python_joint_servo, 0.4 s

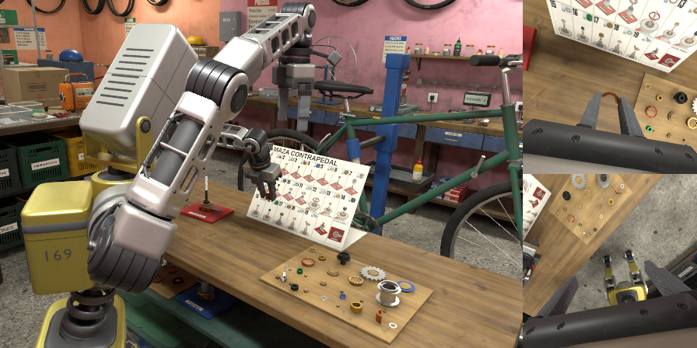R joints 150 -12 -132 39 -15 111 -138, 403 26 497, 0 0 -100, 0 -100 0, 110. L joints 117 67 -114 109 -103 83 80, 470 371 189, 31 24 -92, 63 -78 1, 29. Torso joints 407. Base. Camera 74 -820 661, 28 91 -31, 96 -29 3
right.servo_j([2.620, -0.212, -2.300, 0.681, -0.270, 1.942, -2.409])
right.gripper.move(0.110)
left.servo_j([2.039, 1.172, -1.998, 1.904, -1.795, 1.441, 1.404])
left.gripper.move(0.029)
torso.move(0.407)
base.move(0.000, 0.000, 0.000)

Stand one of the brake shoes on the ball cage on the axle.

right.servo_j([2.621, -0.212, -2.300, 0.682, -0.270, 1.942, -2.409])
left.servo_j([2.070, 1.449, -1.968, 1.898, -1.851, 1.491, 1.183])
left.gripper.move(0.000)
